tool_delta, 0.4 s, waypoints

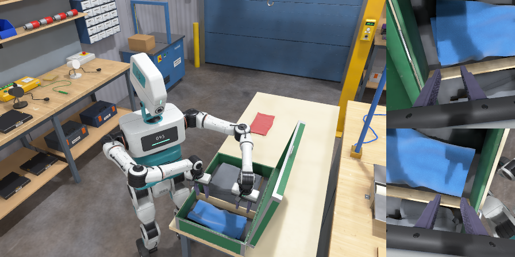R 3 1207 1100, 13 99 9, -89 7 45, 46. L 211 1208 996, 0 99 16, -89 -7 44, 46. Base. Camera 1319, -2 57 82, 100 4 0

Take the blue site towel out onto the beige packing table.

R497504577500499499500 L497504580501500501500 B500500500
